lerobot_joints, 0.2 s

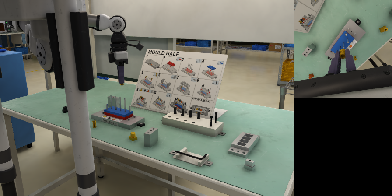R joints -69 107 86 134 75 81 -14, 585 0 179, 1 -1 -100, -77 -64 0, 13. Torso joints 661. Base. Camera -385 -573 452, 86 41 -30, 42 -91 -2
{"j1.pos": -69.1, "j2.pos": 106.8, "j3.pos": 85.9, "j4.pos": 133.8, "j5.pos": 75.4, "j6.pos": 80.6, "j7.pos": -13.8, "grip.pos": 12, "t1.pos": 661.3, "forward.pos": 0.0, "left.pos": 0.0, "turn_left.pos": 0.0}

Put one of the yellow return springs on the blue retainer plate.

{"j1.pos": -77.7, "j2.pos": 104.7, "j3.pos": 90.2, "j4.pos": 135.2, "j5.pos": 80.0, "j6.pos": 79.2, "j7.pos": -10.7, "grip.pos": 6, "t1.pos": 661.2, "forward.pos": -0.1, "left.pos": -0.1, "turn_left.pos": 0.0}
